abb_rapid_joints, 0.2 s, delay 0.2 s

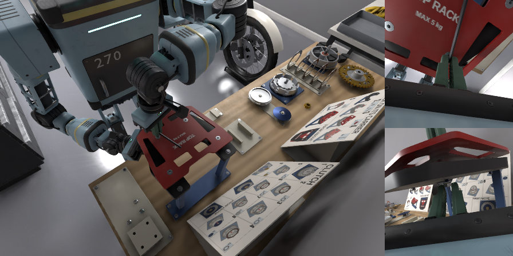R joints -2 14 -26 110 -7 24 14, 396 -68 162, 75 51 42, 56 -83 0, 11. L joints 112 3 -95 90 101 -85 101, 401 -64 255, 1 -1 -100, 26 -96 1, 4. Torso joints 503. Base. Camera 717 -216 771, -42 39 -82, 63 77 5
T_ROB_R: MoveAbsJ [-2.4,13.6,-25.7,109.9,-6.6,23.6,13.9], vmax, fine, tool0;
T_ROB_R: g_MoveTo 11.1;
T_ROB_L: MoveAbsJ [112.4,3.2,-95.5,89.7,100.7,-84.9,100.8], vmax, fine, tool0;
T_ROB_L: g_MoveTo 4.5;
Set_torso [503.2];
Set_base [0.0,0.0,0.0];

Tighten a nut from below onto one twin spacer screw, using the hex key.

T_ROB_R: MoveAbsJ [-2.3,13.5,-25.7,109.7,-6.6,23.5,13.9], vmax, fine, tool0;
T_ROB_R: g_MoveTo 0.1;
T_ROB_L: MoveAbsJ [110.1,2.8,-93.0,89.1,98.6,-87.6,49.6], vmax, fine, tool0;
T_ROB_L: g_MoveTo 0.0;
Set_base [0.0,-0.1,0.0];
